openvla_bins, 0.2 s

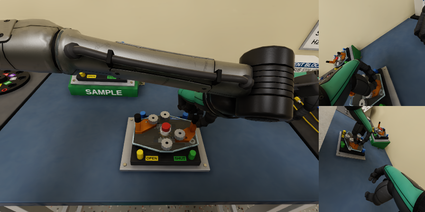R 304 20 401, -7 73 68, -82 -43 38, 33, tips 15 23 124, 23 71 125, 7 71 125, -10 40 66, -21 39 60. L 93 33 379, -5 67 74, 20 73 -65, 7, tips 15 -36 123, 23 -52 124, 7 -62 126, -10 -43 56, -22 -42 51. Base. Head -16 32. Camera 379, 5 -73 -69

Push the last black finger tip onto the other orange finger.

128 128 128 128 128 128 88 128 128 128 128 128 128 128 128 128 128 128 128 128 128 128 128 128 128 128 128 128 27 128 130 128 128 126 128 129 126 128 128 128 128 128 128 128 128 128 128 128 128
